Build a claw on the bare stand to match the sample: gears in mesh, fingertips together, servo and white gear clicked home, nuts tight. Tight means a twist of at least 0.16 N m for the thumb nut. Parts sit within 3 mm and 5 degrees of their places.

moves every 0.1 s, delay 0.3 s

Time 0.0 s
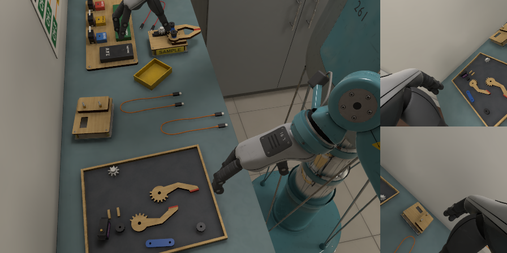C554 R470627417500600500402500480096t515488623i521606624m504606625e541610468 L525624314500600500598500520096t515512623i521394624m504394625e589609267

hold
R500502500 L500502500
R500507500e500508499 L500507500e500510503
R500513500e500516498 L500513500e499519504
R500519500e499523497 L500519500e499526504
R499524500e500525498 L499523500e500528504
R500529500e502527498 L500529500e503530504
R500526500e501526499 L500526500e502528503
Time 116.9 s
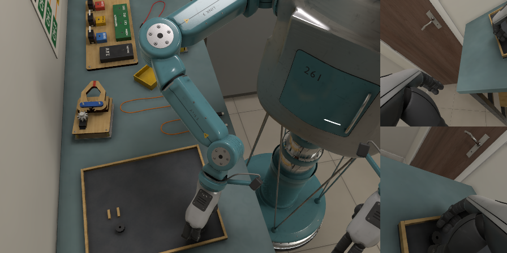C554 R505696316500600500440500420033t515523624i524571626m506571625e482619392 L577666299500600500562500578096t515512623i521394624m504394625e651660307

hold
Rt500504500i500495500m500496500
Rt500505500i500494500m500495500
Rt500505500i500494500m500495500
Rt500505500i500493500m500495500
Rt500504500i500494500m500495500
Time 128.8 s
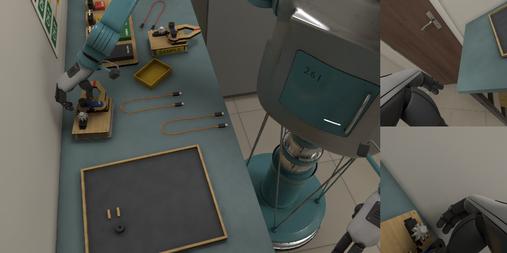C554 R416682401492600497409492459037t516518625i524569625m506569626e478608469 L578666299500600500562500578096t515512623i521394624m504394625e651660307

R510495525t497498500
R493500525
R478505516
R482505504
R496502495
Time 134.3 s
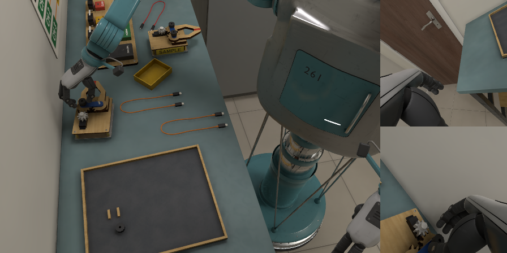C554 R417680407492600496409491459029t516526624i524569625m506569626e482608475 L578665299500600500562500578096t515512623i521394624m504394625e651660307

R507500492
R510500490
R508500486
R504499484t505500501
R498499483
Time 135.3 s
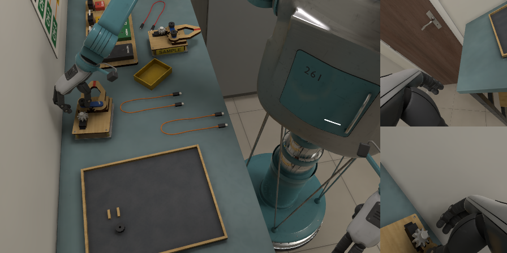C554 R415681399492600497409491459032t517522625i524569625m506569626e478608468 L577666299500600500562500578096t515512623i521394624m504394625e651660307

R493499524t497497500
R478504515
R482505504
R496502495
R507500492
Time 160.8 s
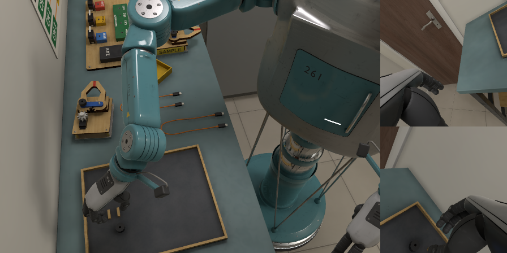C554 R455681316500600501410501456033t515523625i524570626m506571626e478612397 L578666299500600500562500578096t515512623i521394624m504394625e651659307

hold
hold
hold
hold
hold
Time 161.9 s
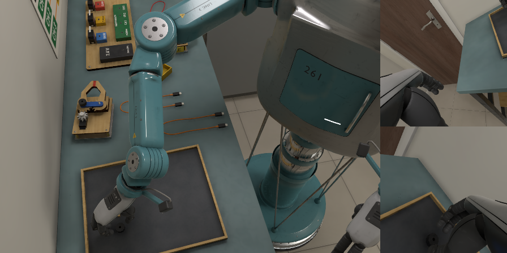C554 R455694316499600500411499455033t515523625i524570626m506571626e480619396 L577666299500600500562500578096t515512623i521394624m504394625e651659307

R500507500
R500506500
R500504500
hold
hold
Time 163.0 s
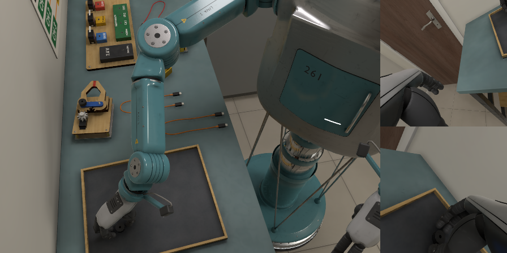C554 R455698316499600500411499455024t515527625i524565626m506567626e481621395 L577666299500600500562500578096t515512623i521394624m504394625e651659307

Rt500501500i500498499m500494500
Rt500504499i499496499m500499499
Rt501509497i499495498m500498498
Rt501512497i499493498m500497498
Rt501509497i499494498
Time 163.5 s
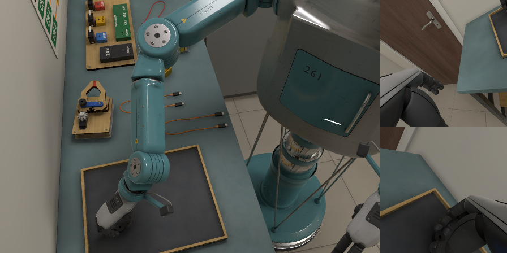C554 R455698316499600500411499455017t515529625i524560626m506561626e481621395 L577666299500600500562500578096t515512623i521394624m504394625e651659307

Rt501509498
hold
R500499500
R500497500e499495499
R499494500t502510497
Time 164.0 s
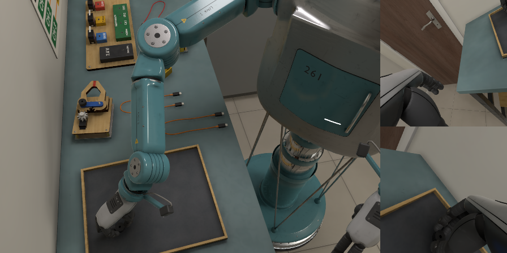C554 R455698316499600500411499455015t515530625i525560626m506561625e481621395 L577666299500600500562500578096t515512623i521394624m504394625e651659307

R500492500
R500491501
R500490500i498493498m500496498
R500489499t501510497
R500489499
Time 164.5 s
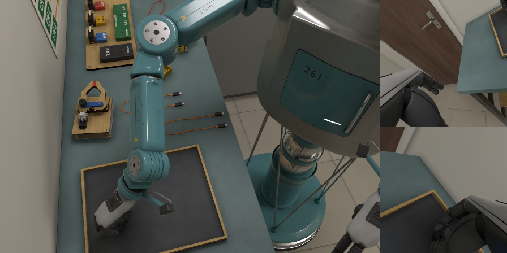C554 R455695316499600500411499455015t515530624i525560626m506561625e480618396 L577666299500600500562500578096t515512623i521394624m504394625e651660307

R500491500t502511498
hold
Rt502512497
hold
hold
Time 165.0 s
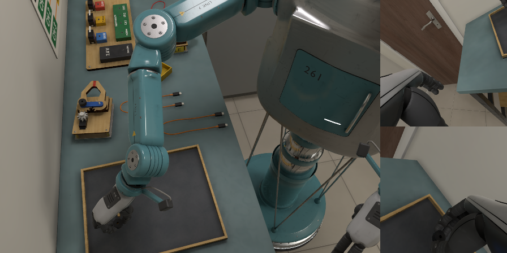C554 R455690316499600500411499455015t515530625i524560626m506561625e479616397 L577666299500600500562500578096t515512623i521394624m504394625e651660307

R500489500
R500477500
R499464502
R499458507501498500500e491475512
R493459523501493500500e484474532
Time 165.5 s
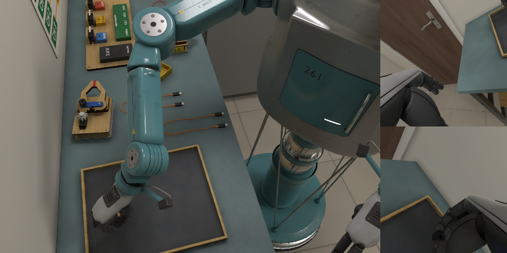C554 R455686316499600500411499455015t515531625i524560626m506561625e478614397 L577666299500600500562500578096t515512623i521394624m504394625e651660307

R488467542501488499500e480478553
R484481557500484499500e481486569
R483493564500482499500
R482500567501481499500
R482501567501480499500
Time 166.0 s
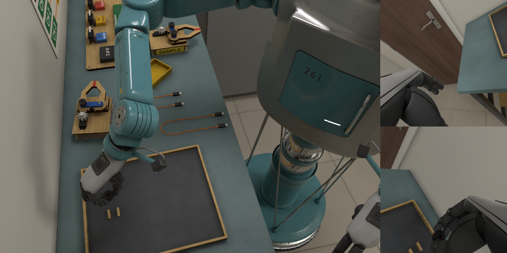C554 R450668331499600500419499442015t515531625i524560626m506561625e470603418 L577665299500600500562500578096t515512623i521394624m504394625e651660307

R482501567500480500500
R482500567500481500500
R481500566500481499500
R481500566501481499500
R481501566501481500500
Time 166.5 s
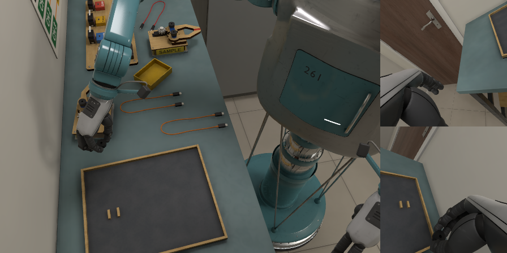C554 R441668366499600500443500418015t515531625i524560626m506561625e473604455 L577666299500600500562500578096t515512623i521394624m504394625e651660307

R482502565501481500500
R484508557500483500500
R487517546500486500500
R493526527501491500500
R497528510
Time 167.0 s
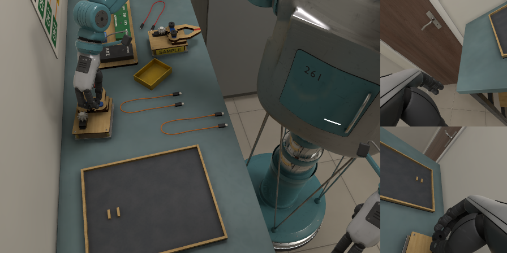C554 R432669399499600500473500404015t515531625i524560626m506561625e482606476 L578666299500600500562500578096t515512623i521394624m504394625e651660307

R499519501
R500508500
hold
hold
hold
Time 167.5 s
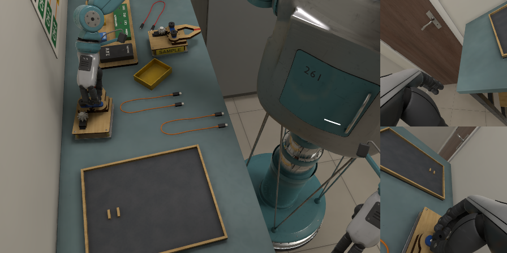C554 R430679406500600501480501402015t515531625i524560626m506561625e482607475 L577666299500600500562500578096t515512623i521394624m504394625e651660307

R500501499
R500502499499500499500
R500504500
R500504500
R500504500
R500504500
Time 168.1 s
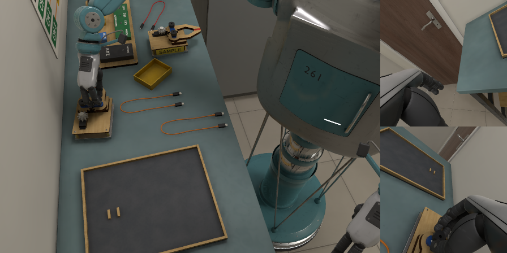C554 R430680406500600500480500402015t515531625i524560626m506561625e482607475 L577666299500600500562500578096t515512623i521394624m504394625e651660307

R500504500
R500504500
hold
hold
R500500500500502500500
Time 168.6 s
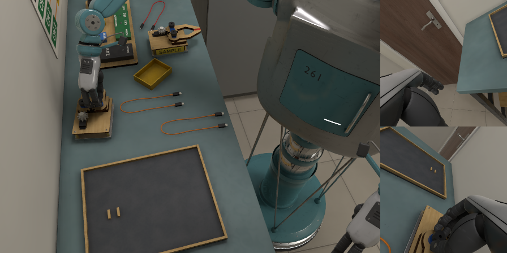C554 R430682406500600500480500402015t515530625i524560626m506561625e482607474 L577666299500600500562500578096t515512623i521394624m504394625e651660307

R500500500500505500500t501511497i499493498m500497499
R500501500500512500500
R500501501500519500500t501510497i499494498
R500501501500526500500
R500501500501530500500
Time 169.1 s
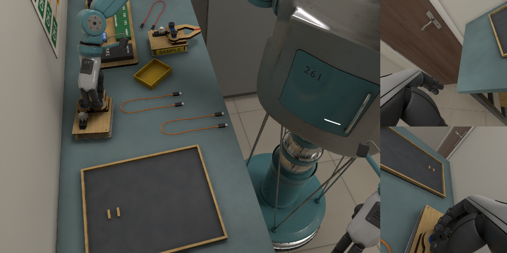C554 R430682406500600500472500404015t514530625i524559626m506561625e482607476 L577666299500600500562500578096t515512623i521394624m504394625e651660307

R500500500500532500500t503509498
R500501500500533500500
R500501500500533500500
R500500500500531501500
R500500500500527501500
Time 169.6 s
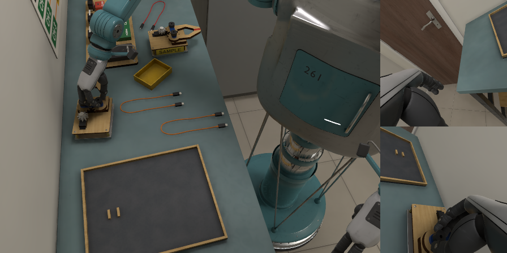C554 R430682406501600500428501431015t514531624i524560626m506562625e485607479 L577666299500600500562500578096t515512623i521394624m504394625e651660307

R500500500500518500500
R500500500500508500500t503509498
hold
hold
Rt503508498i499495498
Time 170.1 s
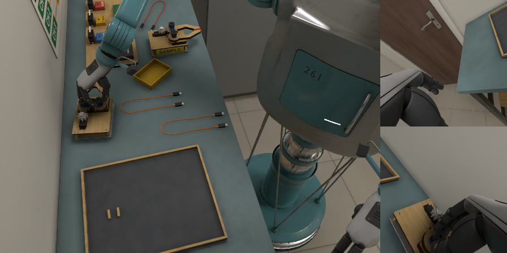C554 R430682406500600500407500463015t514531624i524560626m506562625e483607477 L577666299500600500562500578096t515512623i521394624m504394625e651660307

Rt501504499i499498499m500499499
Rt500499500i500501500m500501500
Rt500499500m500501500
Rt500498500i500501500m500502500
Rt500498500i500502500m500502500
Rt500496500i500504500m500504500
Rt501495500i500509500m500505500
Rt501497500i499507500
hold
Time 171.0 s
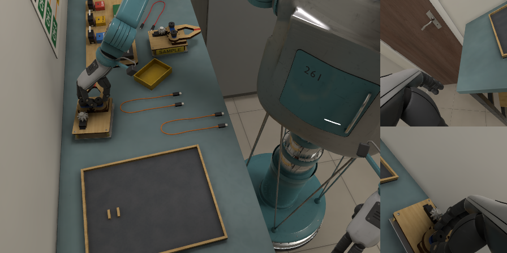C554 R430682406500600500407500463022t514527625i525563626m507566625e483607477 L577666299500600500562500578096t515512623i521394624m504394625e651660307

Ri500500499
R501499501498500505500
R502498502495500512500
R504497503493500518500
R505496502492500521500
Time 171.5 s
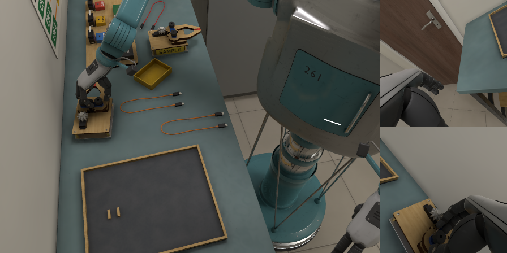C554 R430682406497600499407497463030t515524624i524569625m507569625e484607478 L577666299500600500562500578096t515512623i521394624m504394625e651660307

R504497500493500515500
R502498500496500507500
R500500500
hold
hold
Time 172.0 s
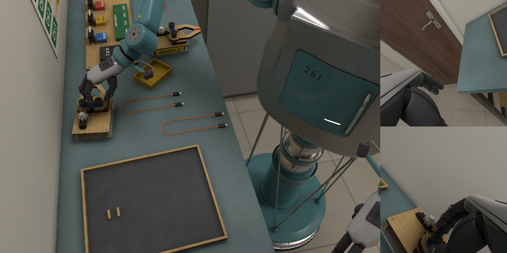C554 R431680407471595488412469465030t515524625i524569625m507569625e487607482 L577666299500600500562500578096t515512623i521394624m504394625e651660307

R494500506
R489500511
R486500510
R487500504
R493500497
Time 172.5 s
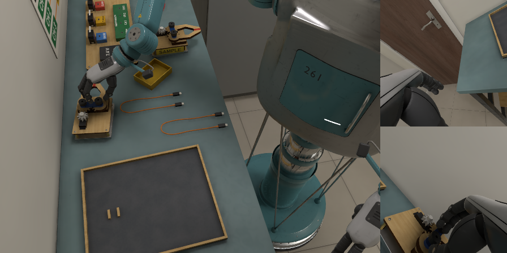C554 R429680409471595488412469465030t515524625i524569625m507569625e488606483 L577666299500600500562500578096t515512623i521394624m504394625e651660307

R500500493
R507499491
R510499489
R508500486t503500500
R504500484t505501500
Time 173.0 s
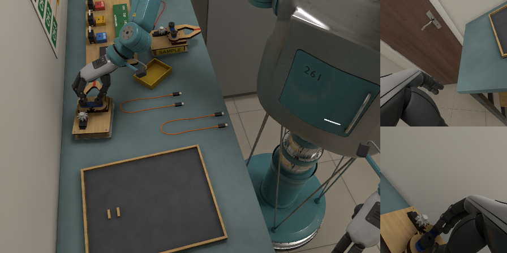C554 R427680408471595489412469465030t512524624i524569625m507569625e487607481 L577666299500600500562500578096t515512623i521394624m504394625e651660307

R497500483t507504500
R493500485t507506500
R498499490t505508499
R507498498t501506499
R513496512t498501500
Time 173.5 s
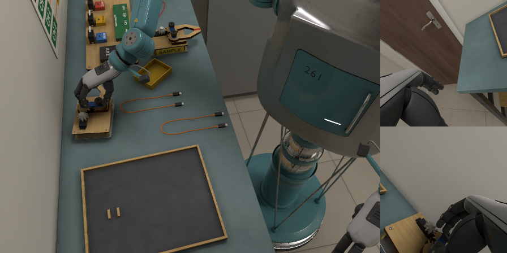C554 R428680401471595488412469465033t517521625i524569625m507569625e484608477 L578666299500600500562500578096t515512623i521394624m504394625e651660307

R511495525t497499500
R495499525t498498500
R479504517
R482505505
R496503496
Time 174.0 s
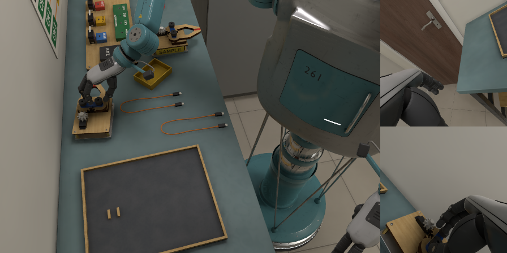C554 R430679408471595488412469465029t516525624i524569625m507569625e488606483 L578665299500600500562500578096t515512623i521394624m504394625e651660307

R507500491
R510500489
R508500486
R503500484
R497500483t506503500
